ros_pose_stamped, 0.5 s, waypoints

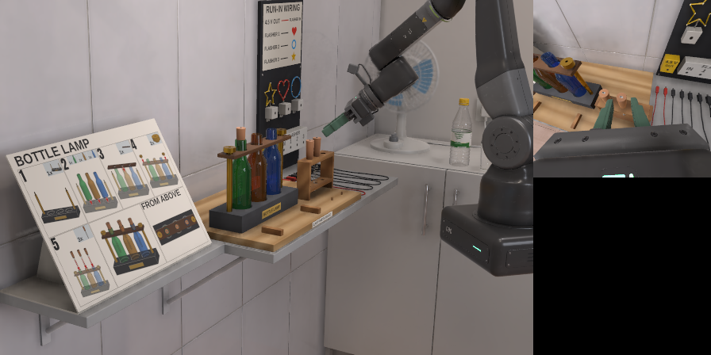R 368 -376 188, 70 -32 -64, -42 -91 -1, 30. Camera 1042 1489 586, -26 -93 -26, -97 26 2
pose: {position: {x: 0.3680, y: -0.3761, z: 0.1884}, orientation: {x: 0.884, y: -0.197, z: 0.415, w: 0.089}}
gripper: {position: 0.0304}

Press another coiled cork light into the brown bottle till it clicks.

pose: {position: {x: 0.3680, y: -0.3753, z: 0.1812}, orientation: {x: 0.884, y: -0.197, z: 0.415, w: 0.089}}
